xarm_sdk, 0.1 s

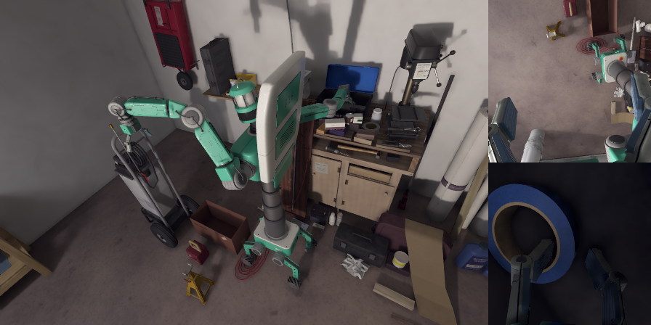R -251 -956 172, -20 -18 -96, 72 64 -27, 42. L 481 401 670, 0 0 -100, 0 -100 0, 116. Base. Camera -579 923 1332, 47 -58 -66, -85 -50 -16
right.set_servo_cartesian([-250.8, -956.2, 171.7, -164.2, 0.0, 131.9])
right.set_gripper_position(309)
left.set_servo_cartesian([480.8, 401.4, 669.9, 179.9, 0.1, 0.0])
left.set_gripper_position(850)
base.move(0.0, 0.0, 0.0)

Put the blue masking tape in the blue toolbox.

right.set_servo_cartesian([-251.9, -956.5, 169.0, -164.2, 0.0, 131.9])
right.set_gripper_position(16)
left.set_servo_cartesian([480.4, 400.2, 670.4, 180.0, 0.1, 0.0])
base.move(0.0, -0.2, 0.0)
